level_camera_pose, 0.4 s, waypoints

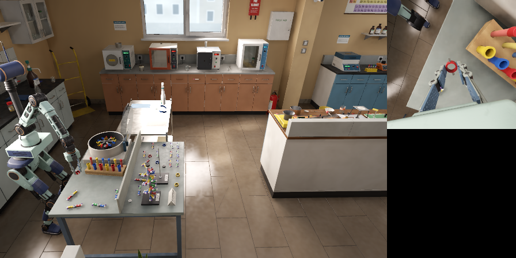R -907 1259 1474, 1 100 0, 69 -1 72, 33. Base. Camera 1351, 1 51 86, 100 -1 0
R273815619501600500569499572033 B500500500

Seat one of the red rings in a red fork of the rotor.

R285794647501600500540500591027
